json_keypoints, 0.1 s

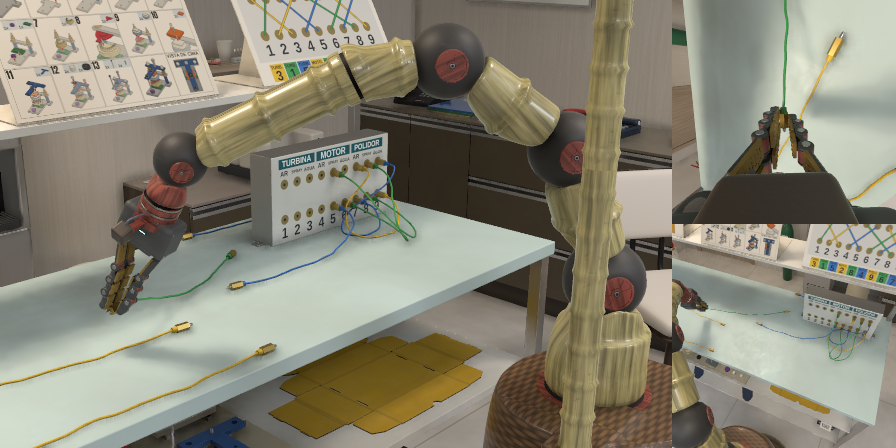R 637 485 909, 45 14 -88, -84 -26 -47, 12. Base. Camera -499 1280 1467, 62 -73 -30, -76 -65 0
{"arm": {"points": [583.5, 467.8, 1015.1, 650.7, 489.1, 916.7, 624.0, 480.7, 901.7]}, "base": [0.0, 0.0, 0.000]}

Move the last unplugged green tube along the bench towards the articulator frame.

{"arm": {"points": [591.1, 521.0, 1010.9, 651.3, 544.3, 909.3, 634.7, 538.2, 900.0]}, "base": [-0.1, 0.0, 0.000]}
